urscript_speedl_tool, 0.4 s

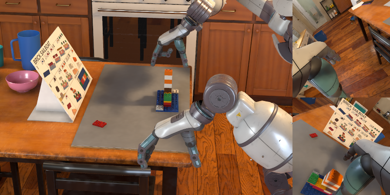R 103 767 1829, 0 100 0, -100 0 9, 80, tips 22 -11 153, 22 125 154, 9 54 93. L 75 740 1075, 0 100 0, 100 0 -6, 119, tips 21 13 152, 30 -130 154, 6 -130 154. Base. Camera 969, 0 45 89, 100 -1 0

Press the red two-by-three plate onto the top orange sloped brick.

speedl(in_tool([0.064, 0.083, -0.015, 0.00, 0.00, -0.37]), a=5) # right
rq_move(138) # right
set_thumb([-0.001, 0.035, 0.001]) # right
set_index([-0.001, -0.035, -0.001]) # right
set_middle([0.000, 0.000, 0.000]) # right
speedl(in_tool([0.000, 0.000, 0.000, 0.00, 0.00, 0.00]), a=5) # left
rq_move(0) # left
set_thumb([0.000, 0.000, 0.000]) # left
set_index([0.000, 0.000, 0.000]) # left
set_middle([0.000, 0.000, 0.000]) # left
set_base([0.000, 0.000, 0.000])
